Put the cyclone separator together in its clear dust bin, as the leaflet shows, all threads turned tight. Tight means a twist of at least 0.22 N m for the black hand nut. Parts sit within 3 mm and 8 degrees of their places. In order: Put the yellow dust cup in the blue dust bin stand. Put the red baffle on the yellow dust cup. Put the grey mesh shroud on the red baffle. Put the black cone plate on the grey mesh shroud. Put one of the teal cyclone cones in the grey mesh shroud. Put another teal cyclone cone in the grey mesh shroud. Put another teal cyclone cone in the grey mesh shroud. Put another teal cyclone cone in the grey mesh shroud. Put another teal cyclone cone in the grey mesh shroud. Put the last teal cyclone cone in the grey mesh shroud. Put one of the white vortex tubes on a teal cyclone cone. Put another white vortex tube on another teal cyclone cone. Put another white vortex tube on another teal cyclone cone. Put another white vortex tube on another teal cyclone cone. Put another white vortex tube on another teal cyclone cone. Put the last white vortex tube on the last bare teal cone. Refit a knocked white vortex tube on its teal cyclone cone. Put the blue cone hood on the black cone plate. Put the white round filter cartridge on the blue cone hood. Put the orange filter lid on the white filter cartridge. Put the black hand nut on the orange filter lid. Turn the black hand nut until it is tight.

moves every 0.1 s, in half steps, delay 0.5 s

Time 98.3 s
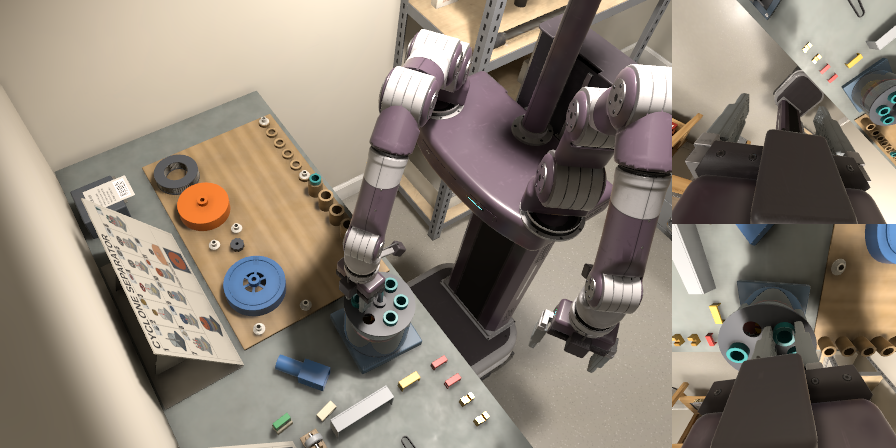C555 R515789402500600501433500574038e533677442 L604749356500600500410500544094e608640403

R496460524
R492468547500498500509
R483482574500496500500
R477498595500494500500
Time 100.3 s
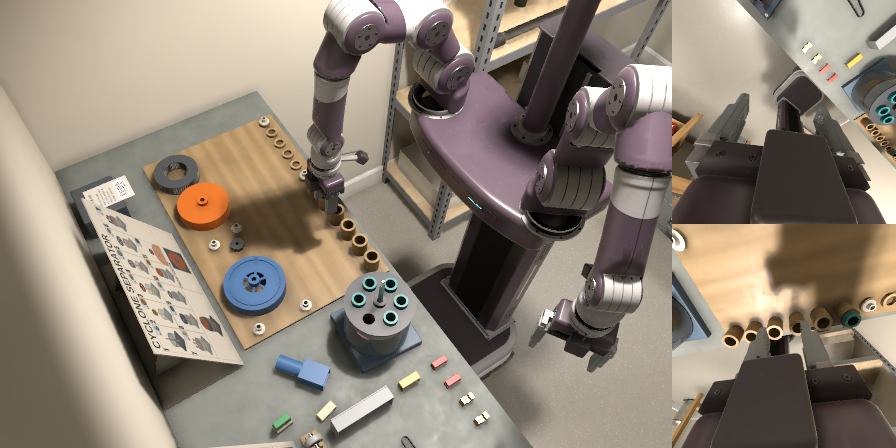C555 R497793473500600500454500589045e511666477 L604749356500600500410500544094e608640402

R481510565500526500500
R487504542500516500500
R493502521500508500500
hold
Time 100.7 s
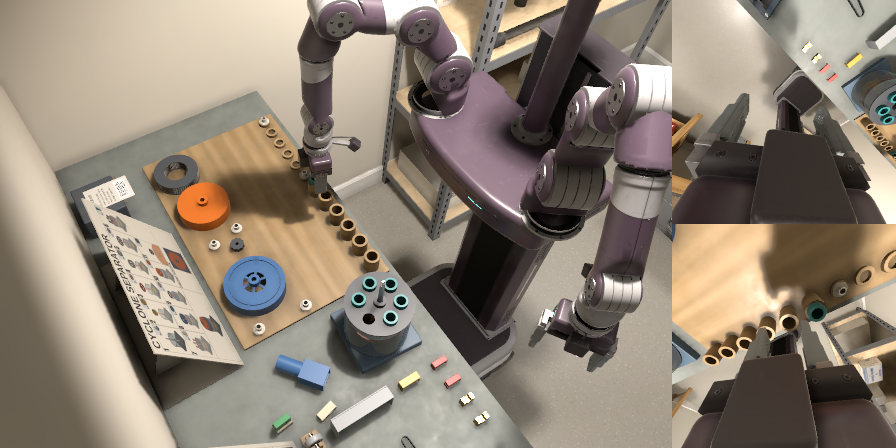C555 R493797492500600500479500598045e502669491 L604749356500600500410500544094e608640402

R498498501
hold
hold
R501498502
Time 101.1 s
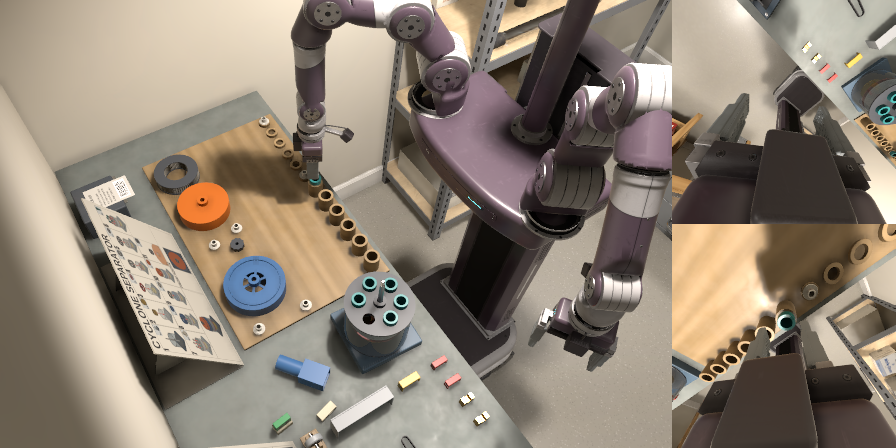C555 R490799504500600500496500600045e499672503 L604749357500600500410500544094e608640402

hold
R502502501
R502518501e500518500 Le500498500
R501534502e487534501
R501544502e477542500
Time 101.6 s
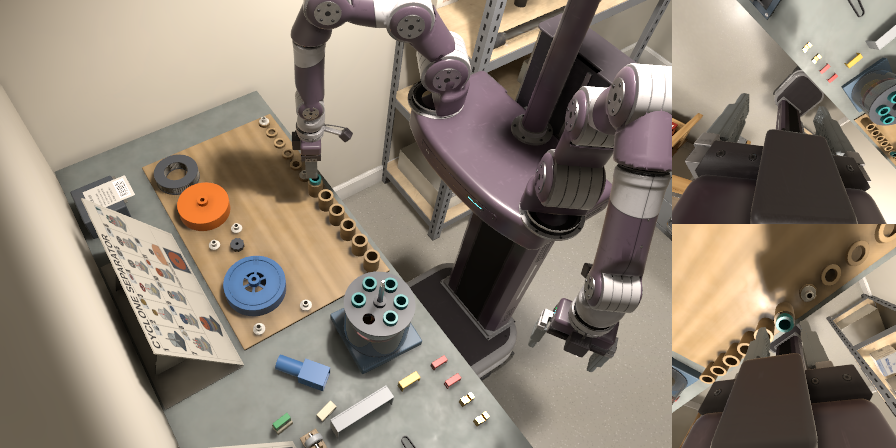C555 R489799504500600500496500600045e499672504 L604749356500600500410500544094e608640402

R501546502e475544500
R500536500e482536499
R502520501e488520499
R502508501
hold
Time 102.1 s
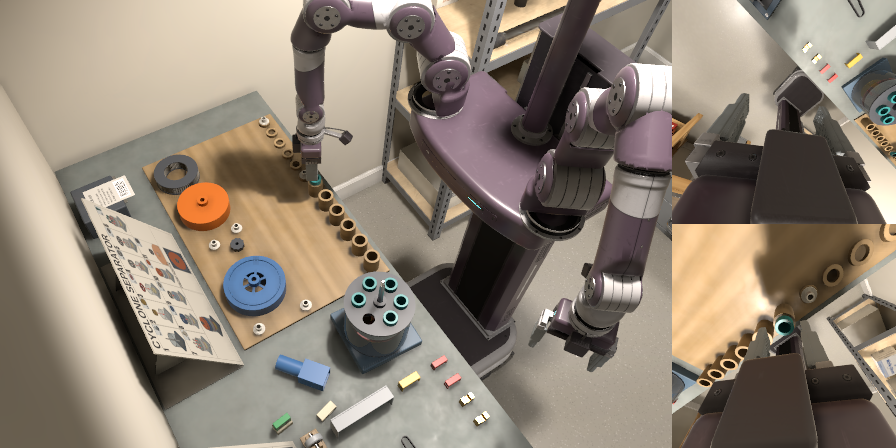C555 R489803504500600500496500600045e498676504 L604749356500600500410500544094e608640402

hold
R502498501500500500460
R502500501500500500460
R501500502499500502468
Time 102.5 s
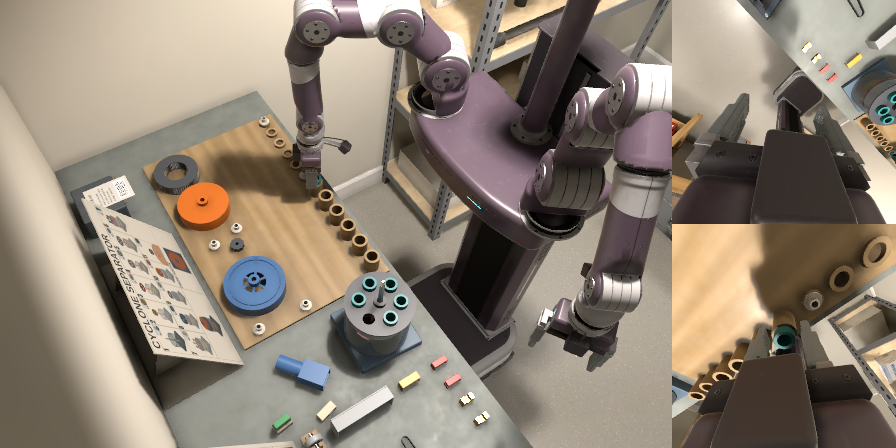C555 R489811504501600500496500600045e494683504 L604749356500600500410500544094e608640402

R501500502
R501496502500500500500
R501480502
R499458502500502500500
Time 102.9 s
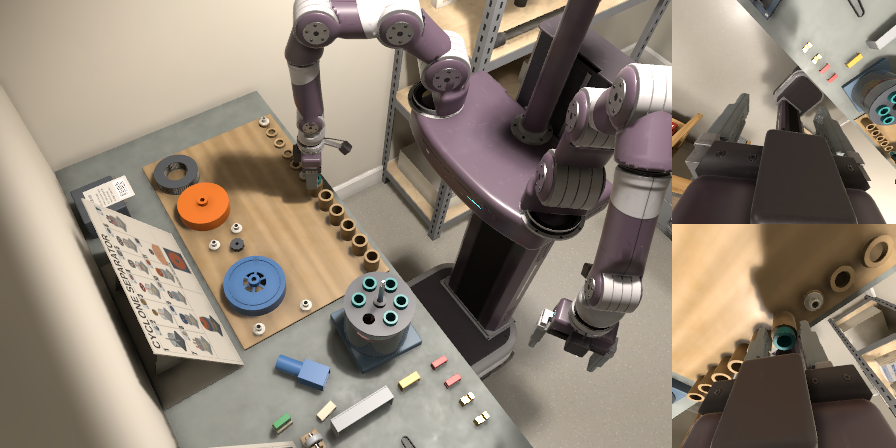C555 R489811504500600500496500600032e493684504 L604749356500600500410500544094e608640402

R500438500500504500500
R503428495
R508434469500492500500
R511446441501480498500e539452452
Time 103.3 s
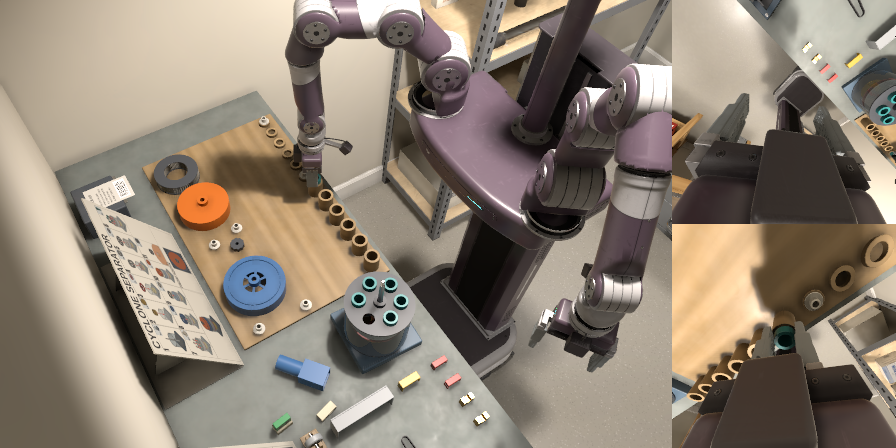C555 R490811504500600500496500600031e493684504 L604749356500600500410500544094e608640402

R513460419501470498500e537464437
R515468409500464500500e534472432
R517470403498462499500e532476432
R517472401498462499500e536480435
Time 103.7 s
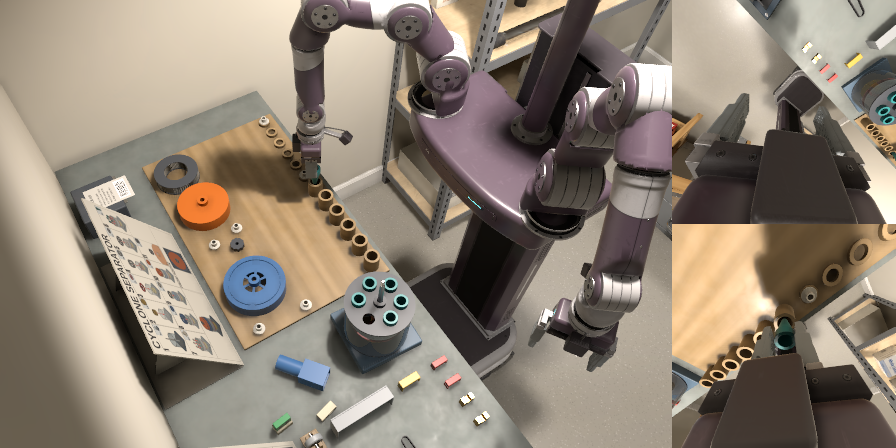C555 R489800504499600500498500600031e499672504 L604749357500600500410500544094e608640402

R518472399498462499500
R520470398499464498500
R519468395499466498500
R519468393498468499500
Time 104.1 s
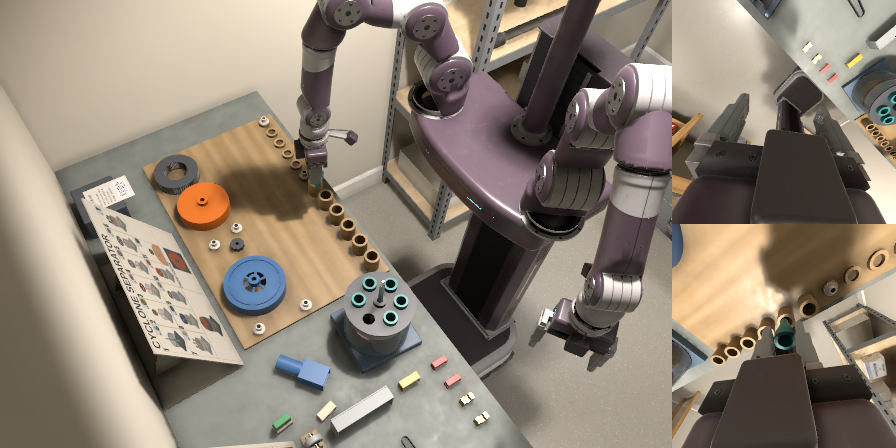C555 R492789486499600501475499597031e509663488 L604749356500600500410500544094e608640402

R518468393498470499500
R518468397499474498500
R518468397499476498500
R519470395498478499500
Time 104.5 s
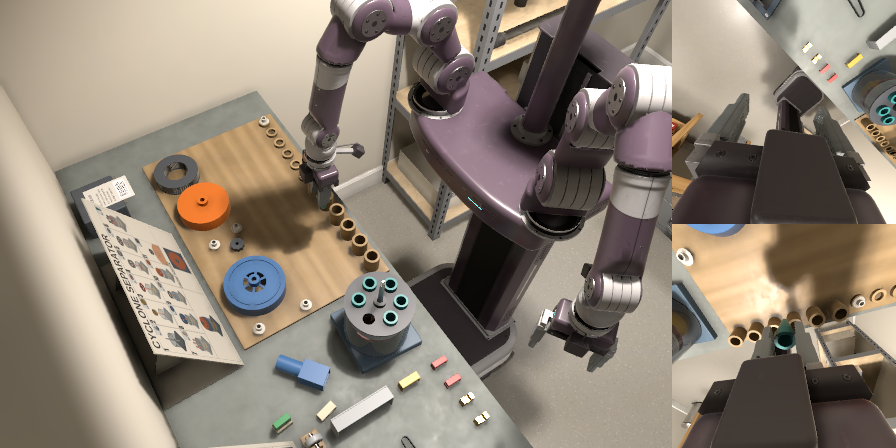C555 R495784468499600501453499588031e515660479 L604749356500600500410500544094e608640402

R517470397498482499500
R518468397498484499500
R518468397498484499500
R520470398498486499500
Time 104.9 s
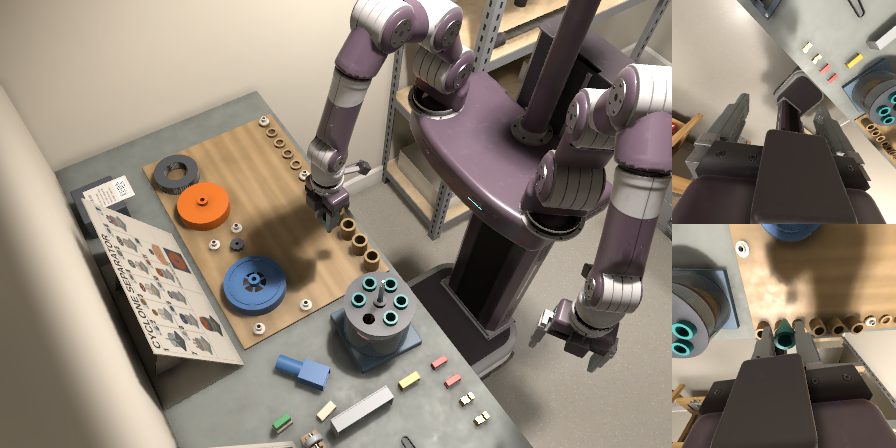C555 R499778445500600501436499576031e523659468 L604749356500600500410500544094e608640402

R525476397498486499500
R533484399498486499500
R546502417498486499500
R558518437498486499500
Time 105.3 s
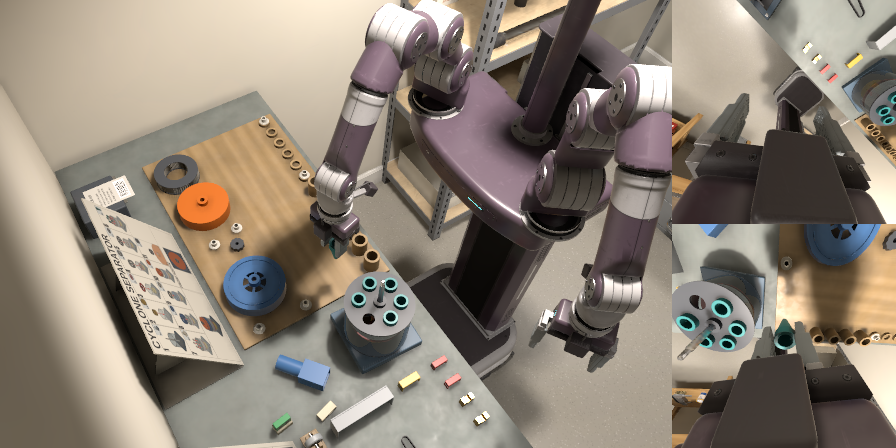C555 R503771423500600501426499567031e529660459 L604749356500600500410500544094e608640402

R552528460498488499500
R537528479
R521526491498498499500
R511522497
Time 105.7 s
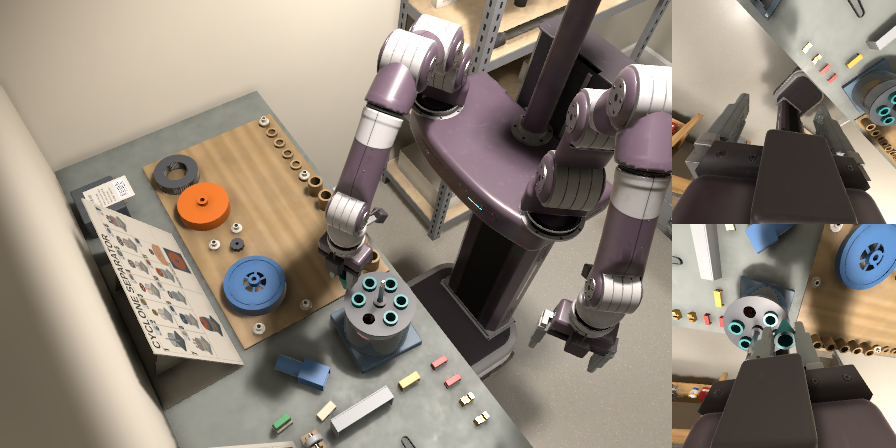C555 R508767401500600501419499559031e533666450 L604749356500600500410500544094e608640402

R504514501
R501506502
hold
hold
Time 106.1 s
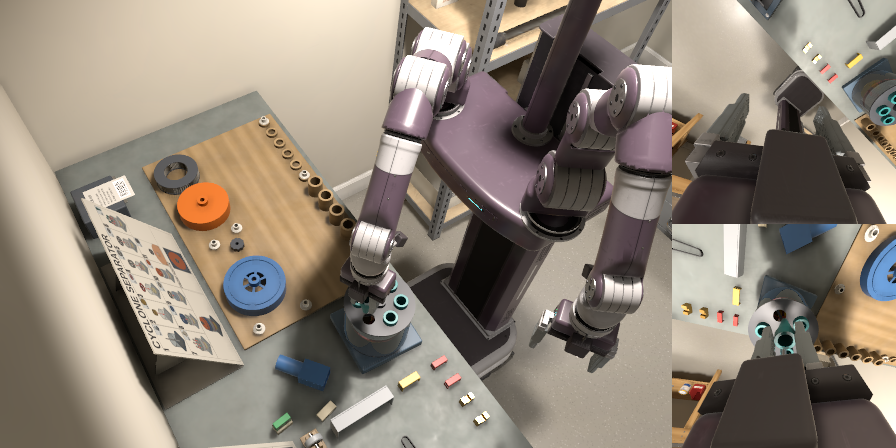C555 R518772391500600501415499552031e538672443 L604749356500600500410500544094e608640403

hold
R501512502
R499528502
R499540502
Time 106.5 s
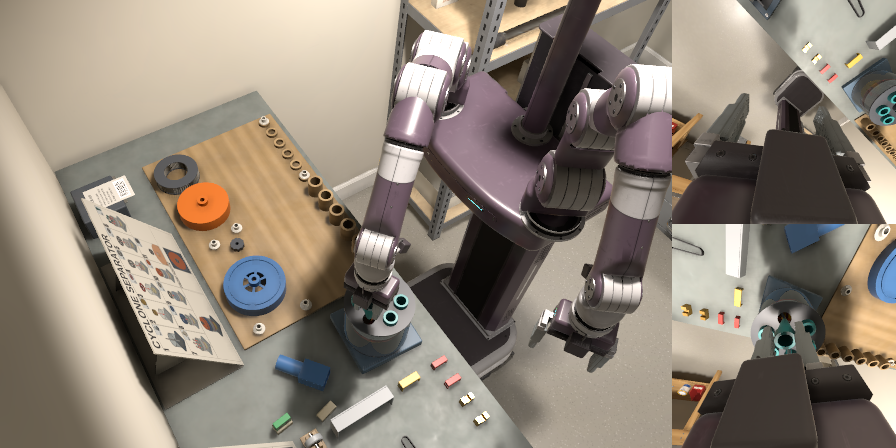C555 R519775390500600500415500552031e538674442 L604749356500600500410500544094e608640402

R501546502
R501540502
R501528502
R501520502
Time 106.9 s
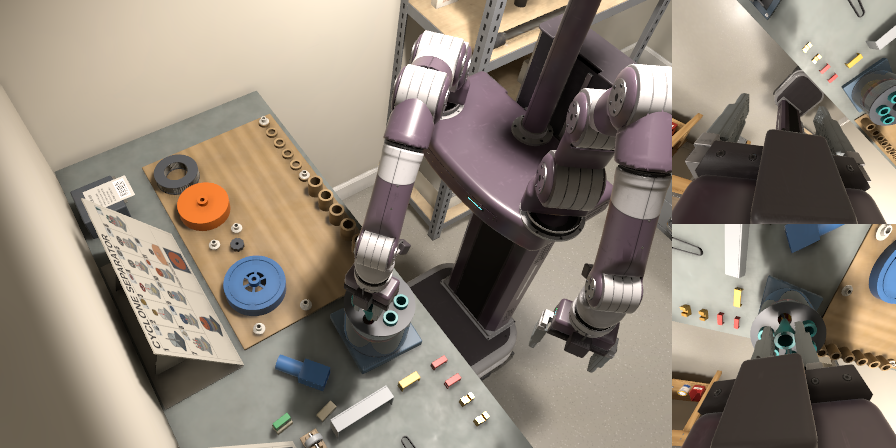C555 R519777390500600501415500552031e538675441 L604749356500600500410500544094e608640402

R501514502
hold
hold
R501500504500500500510
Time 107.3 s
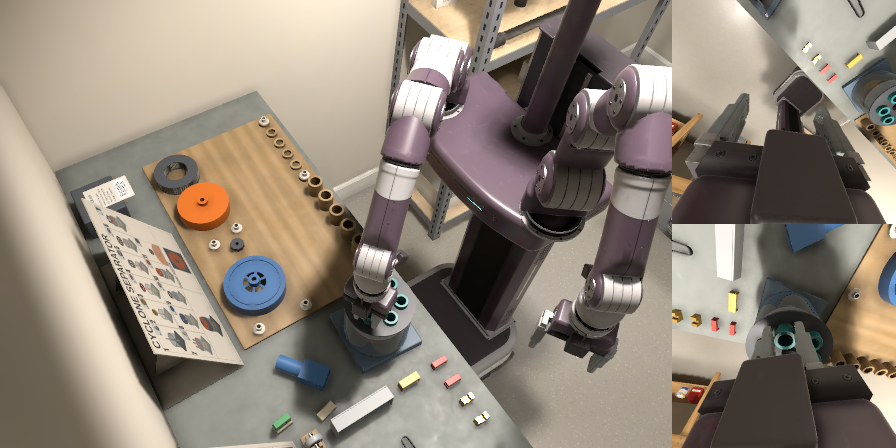C555 R519786390500600501415500552031e537681439 L604749356500600500410500544094e608640402

R501500504500500500506
R499500502
hold
R501496502
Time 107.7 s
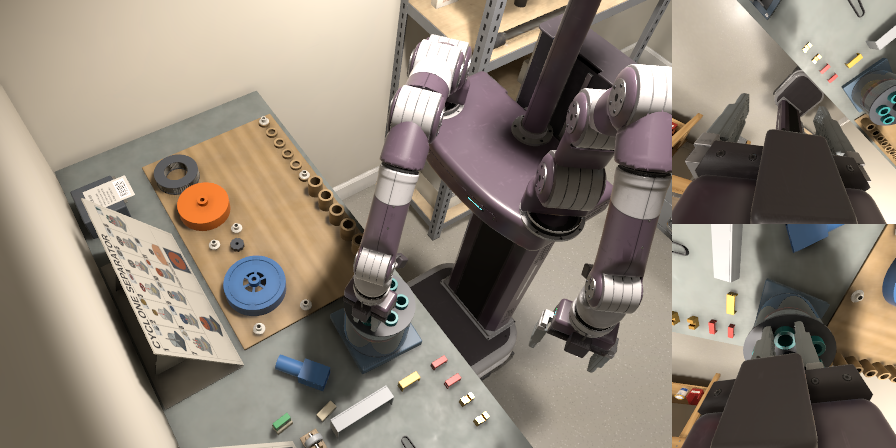C555 R520789390500600500415500552031e537683438 L604749356500600500410500544094e608640402

R501480502
R498466506
R488462524
R477468548500502500489
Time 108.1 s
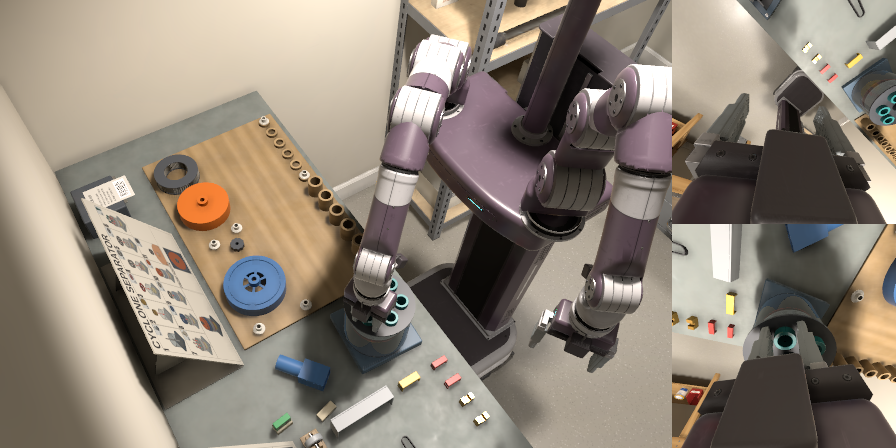C555 R519789390500600501415500552037e537683438 L604749356500600500410500544094e608640402

R463478571500506500500
R450488588500510500500
R446496597500512500500
R447500602502514501500
